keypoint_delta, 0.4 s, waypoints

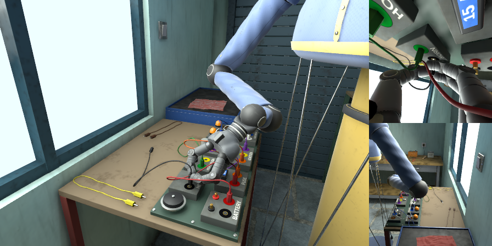R 24 387 558, -71 63 -30, 50 16 -85, 0, tips 0 -10 159, 15 -1 158, -15 18 162. Base. Camera 453, 0 36 93, 100 -1 0

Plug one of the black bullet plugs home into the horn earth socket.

R501503500499500499499500499t500520484i500489492m500476487 B500500500
